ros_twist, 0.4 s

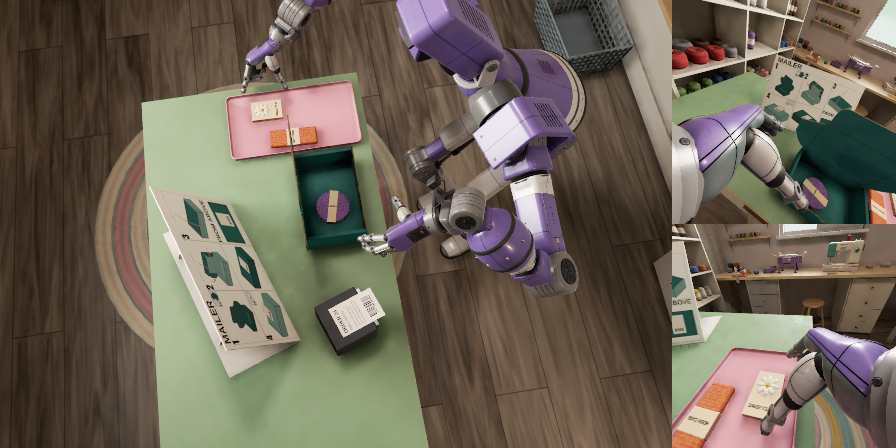R 548 -309 871, 19 55 -81, 94 -35 -1, 69, tips 15 -11 123, 15 103 125, 6 44 74, -10 40 66. L 462 236 1057, 22 -70 -68, -88 -45 17, 96, tips 15 12 123, 21 -106 124, 4 -106 125, -13 -107 122. Base. Camera 741 699 2435, -13 -34 -93, -92 40 -2

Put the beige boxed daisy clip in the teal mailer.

right_twist: {linear: {x: 0.013, y: 0.053, z: 0.005}, angular: {x: -0.01, y: 0.00, z: 0.13}}
right_gripper: {position: 0.069}
right_thumb: {thumb_x: 0.000, thumb_y: 0.000, thumb_z: 0.000}
right_index: {index_x: 0.000, index_y: 0.000, index_z: 0.000}
right_middle: {middle_x: 0.000, middle_y: 0.000, middle_z: 0.000}
right_ring: {ring_x: 0.000, ring_y: 0.000, ring_z: 0.000}
left_twist: {linear: {x: 0.000, y: 0.000, z: 0.000}, angular: {x: 0.00, y: 0.00, z: 0.00}}
left_gripper: {position: 0.096}
left_thumb: {thumb_x: 0.000, thumb_y: 0.000, thumb_z: 0.000}
left_index: {index_x: 0.000, index_y: 0.000, index_z: 0.000}
left_middle: {middle_x: 0.000, middle_y: 0.000, middle_z: 0.000}
left_ring: {ring_x: 0.000, ring_y: 0.000, ring_z: 0.000}
cmd_vel: {linear: {x: 0.000, y: 0.000}, angular: {z: 0.000}}
